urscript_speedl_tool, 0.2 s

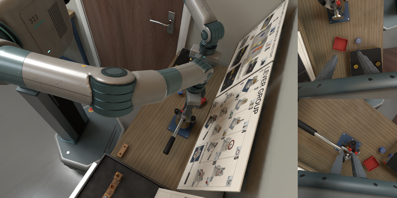R 171 752 447, -1 100 0, 8 0 100, 26. L 246 737 634, 0 100 0, -88 0 47, 70. Base. Camera 903, 0 83 56, 100 0 0

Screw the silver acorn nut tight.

speedl(in_tool([0.001, 0.000, -0.002, 0.00, 0.03, -2.07]), a=5) # right
rq_move(203) # right
speedl(in_tool([0.000, 0.000, 0.000, 0.00, 0.00, 0.00]), a=5) # left
rq_move(116) # left
set_base([0.000, 0.000, 0.00])
